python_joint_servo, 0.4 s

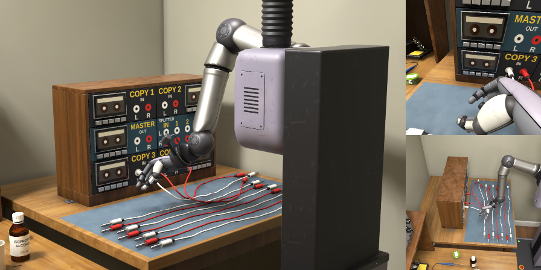R joints 113 4 19 115 -8 48 36, 485 30 882, 17 67 -72, 96 -28 -4, 14, tips 12 20 104, 13 58 105, 6 36 63, -9 34 56. Torso joints 820. Base. Camera -802 1023 1334, 71 -68 -19, -69 -72 0
arm.servo_j([1.980, 0.068, 0.338, 2.002, -0.136, 0.839, 0.625])
arm.gripper.move(0.014)
arm.move_thumb(0.012, 0.020, 0.104)
arm.move_index(0.013, 0.058, 0.105)
arm.move_middle(0.006, 0.036, 0.063)
arm.move_ring(-0.009, 0.034, 0.056)
torso.move(0.820)
base.move(0.000, 0.000, 0.000)

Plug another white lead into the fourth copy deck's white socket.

arm.servo_j([1.823, -0.039, 0.372, 1.817, -0.327, 0.767, 0.599])
arm.gripper.move(0.015)
arm.move_index(0.012, 0.058, 0.105)
